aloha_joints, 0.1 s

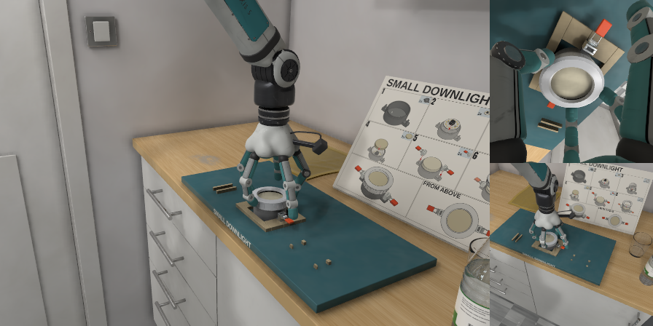R joints -17 54 85 0 41 -147, 641 176 65, 0 0 -100, -96 28 0, 74, tips 0 -44 146, 90 -29 145, 27 37 146, -27 37 147, -91 -30 144. Torso joints 851. Camera 305 -540 426, 34 87 -35, 93 -36 1
[-0.293, 0.939, 1.479, 0.000, 0.722, -2.565, 0.47, 0.000, -0.044, 0.146, 0.090, -0.029, 0.145, 0.027, 0.037, 0.146, -0.027, 0.037, 0.147, -0.091, -0.030, 0.144, 0.851]

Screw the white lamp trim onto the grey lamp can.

[-0.294, 0.940, 1.480, 0.000, 0.722, -2.128, 0.38, 0.000, -0.031, 0.143, 0.090, -0.029, 0.145, 0.019, 0.026, 0.143, -0.019, 0.026, 0.144, -0.091, -0.029, 0.145, 0.851]
